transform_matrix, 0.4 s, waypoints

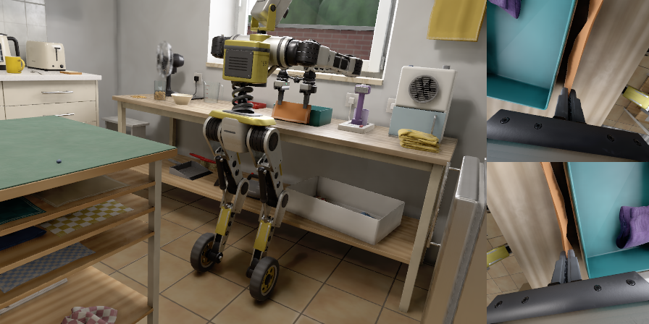R 453 -70 886, 0 0 -100, 100 1 0, 2. L 451 85 886, 0 0 -100, -100 -8 0, 2. Base. Camera -1403 -869 1121, 81 51 -28, 55 -83 8
right matrix: -0.011 1.000 0.002 0.453 1.000 0.011 0.002 -0.070 0.002 0.002 -1.000 0.886; gripper: 0.002
left matrix: 0.084 -0.996 -0.004 0.451 -0.996 -0.084 0.000 0.085 0.000 0.004 -1.000 0.886; gripper: 0.002
base: 0.000 0.000 0.000

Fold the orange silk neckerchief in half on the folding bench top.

right matrix: -0.018 0.999 0.049 0.447 1.000 0.018 0.000 -0.073 -0.001 0.049 -0.999 0.870; gripper: 0.000
left matrix: 0.088 -0.995 0.047 0.444 -0.996 -0.088 -0.002 0.082 0.006 -0.047 -0.999 0.871; gripper: 0.005
